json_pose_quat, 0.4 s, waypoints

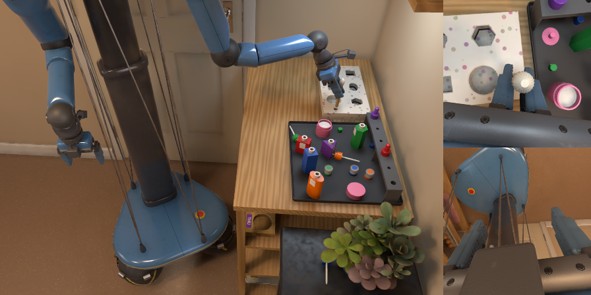R 148 -225 920, -14 2 -99, -35 -94 3, 94. L 243 701 935, 35 35 -87, 71 -71 0, 15. Base. Camera 1098 -107 1821, -65 25 -72, 40 91 -5
{"right": {"position": [0.148, -0.225, 0.920], "rotation": [0.002, 0.982, -0.177, -0.070], "gripper": 0.094}, "left": {"position": [0.243, 0.701, 0.935], "rotation": [0.100, -0.893, -0.370, -0.235], "gripper": 0.015}, "base": [0.000, 0.000, 0.000]}

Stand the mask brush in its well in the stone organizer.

{"left": {"position": [0.243, 0.699, 0.917], "rotation": [0.103, -0.890, -0.376, -0.236], "gripper": 0.008}}
